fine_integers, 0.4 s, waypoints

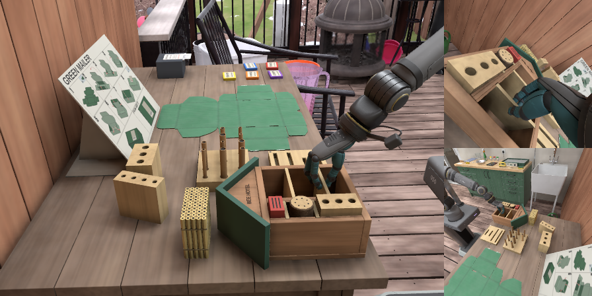R 509 130 927, 0 0 -100, 100 6 0, 4, tips 13 32 105, 17 49 105, 3 48 105. Base. Camera 706 812 1400, 1 -87 -49, -100 1 -3
50871,13002,92748,21549,22812,-38,406,1251,3179,10495,1745,4868,10519,291,4822,10536,0,0,0

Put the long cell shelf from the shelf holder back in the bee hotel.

50856,12969,92740,21521,22779,-197,1505,1252,2569,10497,1748,5335,10520,302,5316,10545,-44,14,0
